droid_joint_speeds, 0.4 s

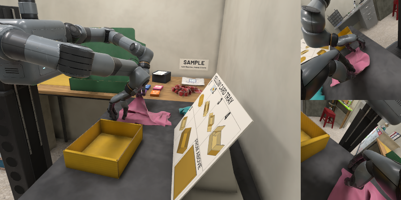R joints 77 27 -85 92 118 -83 -103, 395 36 24, -1 0 -100, -100 5 1, 33, tips 17 22 123, 26 71 125, 6 71 125, -15 72 121. L joints 44 82 -52 121 112 -56 -53, 460 193 89, -1 0 -100, 0 100 0, 0, tips 16 -38 125, 24 -53 126, 6 -52 125, -13 -47 121. Torso joints 633. Base. Camera 680 -813 444, -14 92 -35, 99 16 1

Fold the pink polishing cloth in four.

[-0.03, 0.00, -0.03, 0.03, -0.05, 0.04, 0.02, 0.66, 0.000, 0.000, 0.000, 0.000, 0.000, 0.000, 0.000, 0.000, 0.000, 0.000, 0.000, 0.000, 0.00, 0.00, 0.00, 0.00, 0.00, 0.00, 0.00, 1.00, 0.000, 0.000, 0.000, 0.000, 0.000, 0.000, 0.000, 0.000, 0.000, 0.000, 0.000, 0.000, 0.000, 0.000, 0.000, 0.000]
